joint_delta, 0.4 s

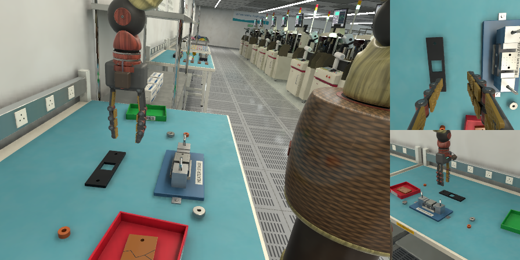R joints -24 32 34 75 0 38 -87, 608 262 979, -1 -1 -100, -93 -37 1, 53. Torso joints 388. Camera 228 767 1257, 33 -86 -38, -91 -39 11

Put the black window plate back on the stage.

R513631470385498508489513
